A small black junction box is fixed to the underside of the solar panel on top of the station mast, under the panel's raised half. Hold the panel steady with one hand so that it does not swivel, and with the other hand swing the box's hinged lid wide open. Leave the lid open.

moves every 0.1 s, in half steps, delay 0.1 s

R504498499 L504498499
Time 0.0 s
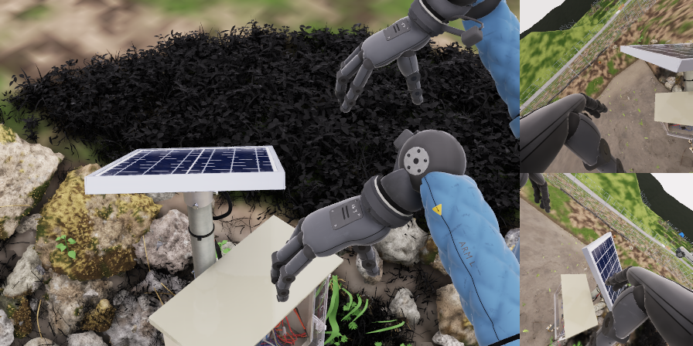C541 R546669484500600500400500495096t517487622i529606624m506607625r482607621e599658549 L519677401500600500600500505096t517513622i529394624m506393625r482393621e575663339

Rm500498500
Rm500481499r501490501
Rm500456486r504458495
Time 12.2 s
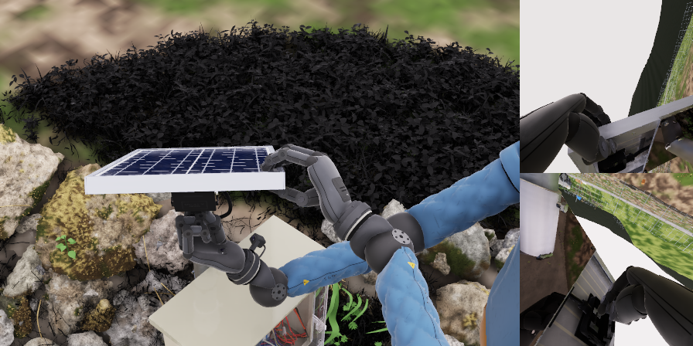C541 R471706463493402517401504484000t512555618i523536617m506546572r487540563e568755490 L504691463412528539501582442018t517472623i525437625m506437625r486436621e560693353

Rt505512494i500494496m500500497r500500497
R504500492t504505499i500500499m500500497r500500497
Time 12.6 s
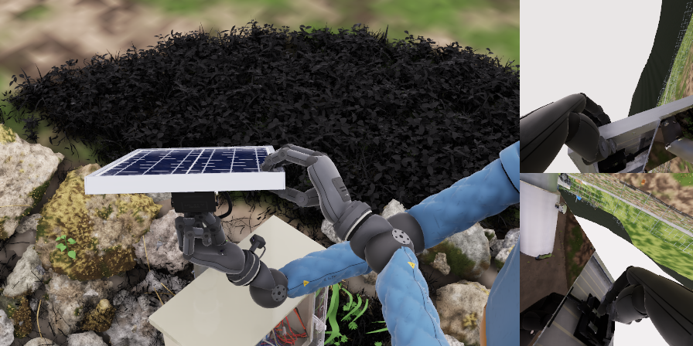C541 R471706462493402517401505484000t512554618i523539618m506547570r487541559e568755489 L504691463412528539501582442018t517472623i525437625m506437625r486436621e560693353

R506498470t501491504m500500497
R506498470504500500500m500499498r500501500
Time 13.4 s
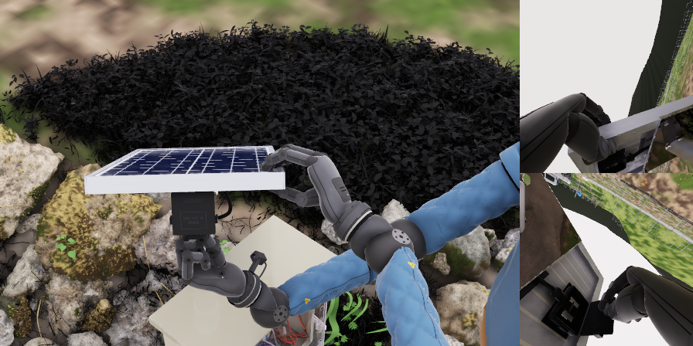C541 R471706449493401510401505485000t511548622i524547620m506545569r487542560e566752482 L504691463412528539501582442018t517471623i525437625m506437625r486436621e560693352

R504488477502500499500e489484489
R504488482t500496501e492486490
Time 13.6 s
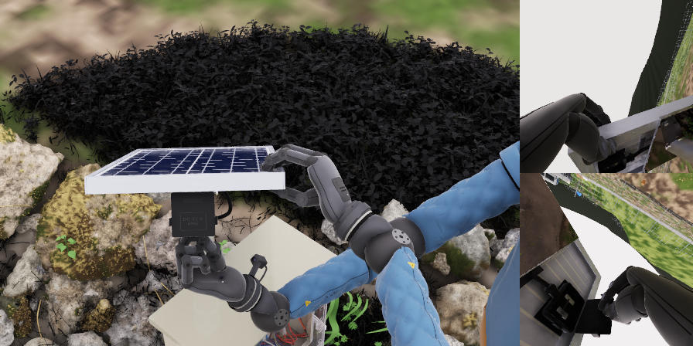C541 R471705446493401510401505485000t511547622i524547620m506544569r487542561e565751482 L504691463412528539501582442018t517471623i525437625m506437625r486436621e560693352

R503490486e491486493
R506490487t499496501i501505502e492488495
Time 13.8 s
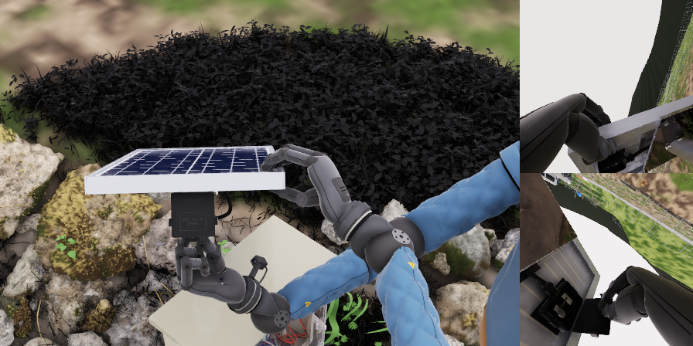C541 R471705445493401510401506485000t512547622i524548621m506544569r487542561e565750481 L504691463412528539501582442018t517472623i525437625m506437625r486436621e560693352

Rt499505498i500498499m500500501r500499501
Rt501517491i499486492m500500499r500499500
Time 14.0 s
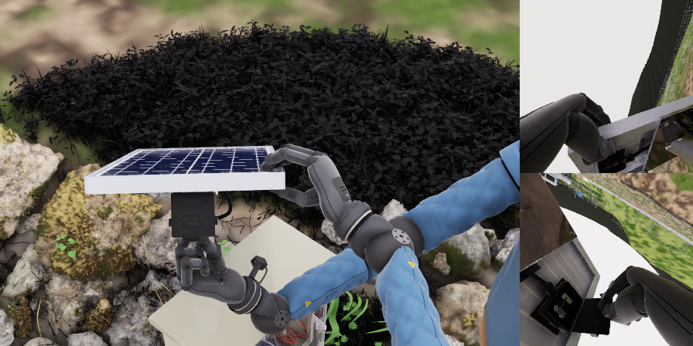C541 R471705445493401510401506485000t512547622i524548621m506544569r487542561e564749481 L504691463412528539501581442018t517472623i525437625m506437625r486437621e560693352

Rt502527483i498477484m500500498r500500498
R504490488t503522486i499482488 Lt505470489i498520493m500511496r500505499
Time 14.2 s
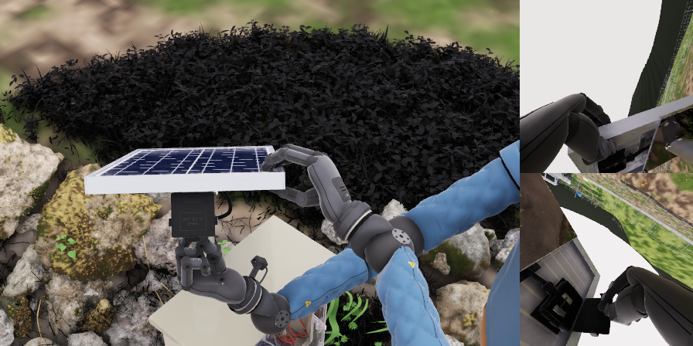C541 R471705445493401510401506485000t511551620i523543618m506545568r487541561e564749481 L504691463412528539501581442018t517472623i525437625m506437625r486437621e560693352

R505494490t501510493i500495496r500500499 Lt502486496i499509497m500505498r500502499
R505500492t497485505i502522509m500498503r500499503 L505498496t500501500i500500499m500499500r500500499
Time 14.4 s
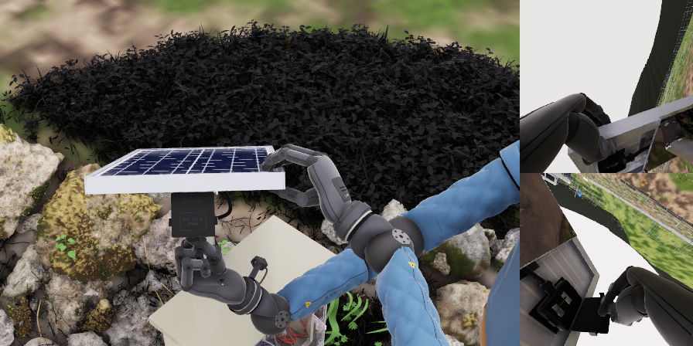C541 R471705445493401509401506485000t512555616i523535613m506546567r487541559e564749481 L504691463412528539501582442019t517472623i525437625m506437625r486436621e560693352

R505506492t493464508i503540511m500497506r500499506e495492498 Li500499500r500499500
R507512495t498456507i504541509r500500506e494492502 L507496495t500501500i500499500m500499500r500498500
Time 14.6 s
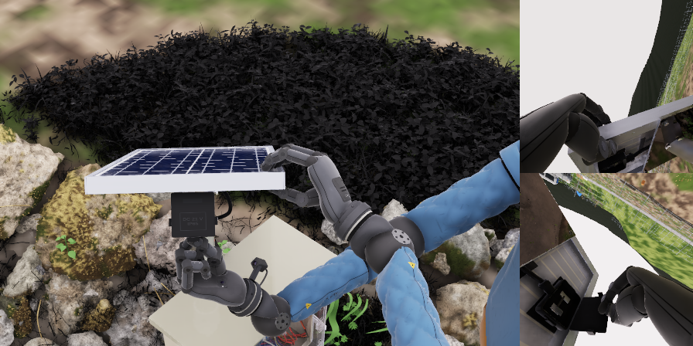C541 R471706444493401509401506484000t510550618i524546618m506545569r487540561e564749481 L504691463412528539501582442022t517473624i525435625m506435625r486435621e560693352

R513512500t502462504i503528503m500500505r500500504 Lt500502500i500499500m500499500r500498500
R519514499t506474499i501512500 L509494497t500504500i500497500m500497500r500497500
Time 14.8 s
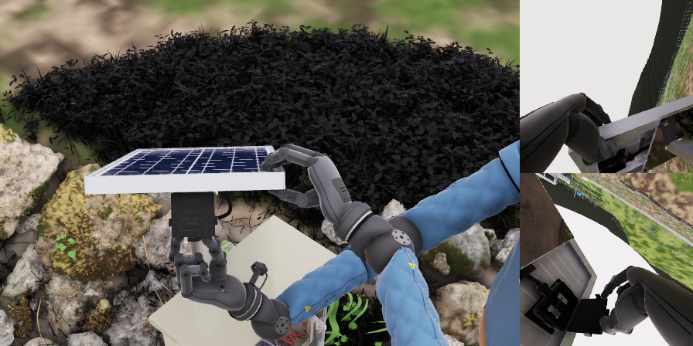C541 R471708443493401509401506485021t508521624i526576624m506543573r487540565e564749481 L504691463412528539501582442023t517474624i525434626m506434626r486434621e560693352

R521520499t506490499i501504500 L517494494t500508500i501490499m500491499r499492500
R523522498t503501500i500500501 L522492492t500512500i501487499m500487499r499489500
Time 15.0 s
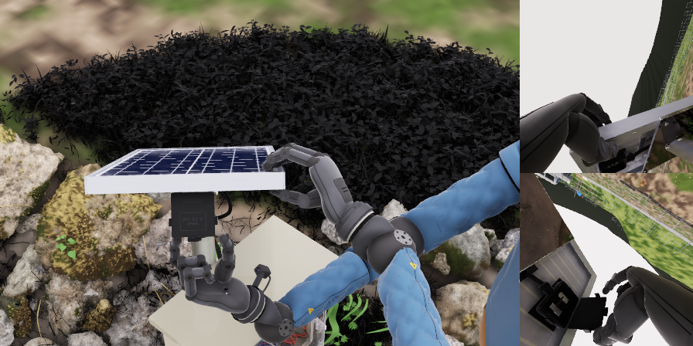C541 R473710443493401509401506485040t512506623i527582624m506544575r487540566e565750482 L505691462412528539501582442028t517476624i525432625m506432625r486432621e560693352

R527522498t501505500i500499500 L532488488t500515500i501485499m500485499r499488500
R532518499t501505500 L544486486t500516500i501485500m500484500r499486500
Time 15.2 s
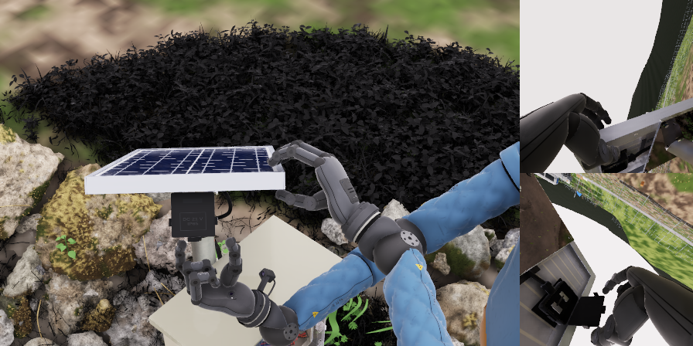C541 R476713443493401509401506485038t514508623i527582625m506544575r487540566e567754483 L509690461412528539501582442049t517486624i527420625m506420625r485422621e560692350

R536514499i500499500 L553486487t500515500i501486500m500485500r499484500e507482485
R536510499t501502500i500499500 L555488488t500509500e507480485
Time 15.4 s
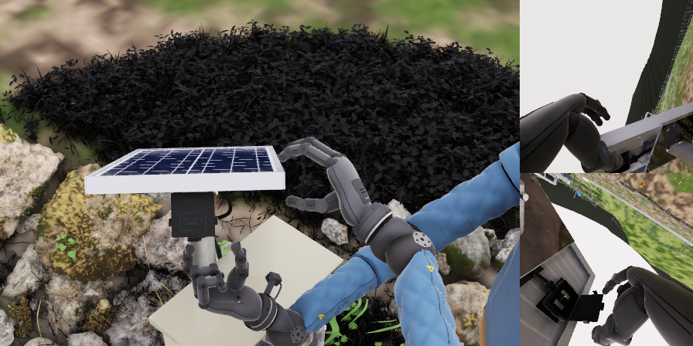C541 R479714443493401509401506485036t515510623i527582625m506544575r487540566e568755484 L512689460412528539501582442065t517494624i527413625m506413625r484415622e561691349

R532508501 L550490490m500496500
R526504501 L543492495
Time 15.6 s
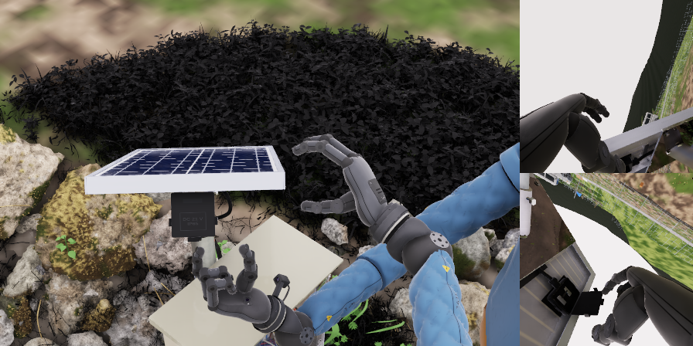C541 R482716443493401509401506485034t515511623i527581625m506544575r487540566e570758486 L518688458412528539501582442077t517500624i528407625m506406625r483407622e562689347

R517502500t501501500 L527496498
Ri500499500
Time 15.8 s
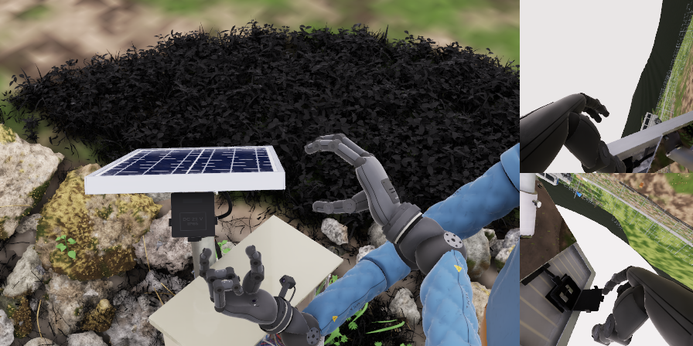C541 R484717443493401509401506484034t515512623i527581625m506544575r487540566e572760487 L522687458412528539501582442078t517500624i528407625m506406625r483406621e562688347

L504498499
Rt501500500
